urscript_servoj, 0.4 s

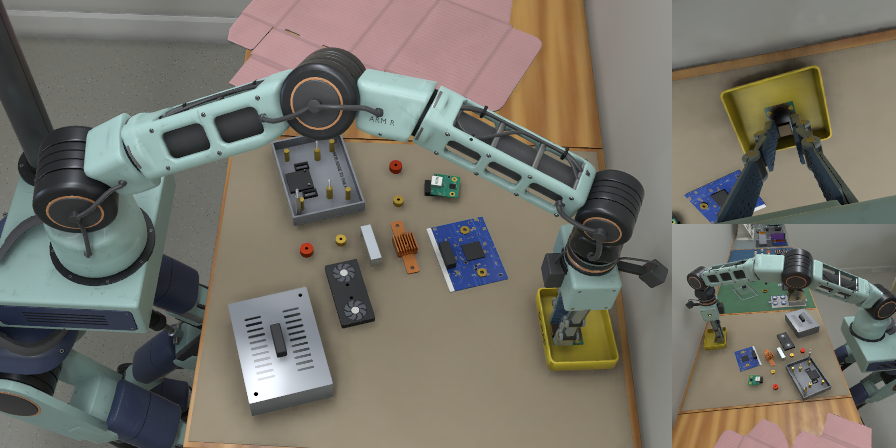R joints -8 60 -36 52 32 75 -26, 686 -80 28, 0 0 -100, 9 -100 0, 22. Torso joints 239. Base. Camera 417 -712 1176, -4 56 -82, 100 6 -1
servoj([-0.1370, 1.0457, -0.6223, 0.9151, 0.5515, 1.3157, -0.4517])
rq_move(214)
set_torso([0.239])
set_base([0.000, 0.000, 0.0000])

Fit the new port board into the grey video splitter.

servoj([-0.1429, 1.0273, -0.6251, 0.9186, 0.5447, 1.3283, -0.4474])
rq_move(197)
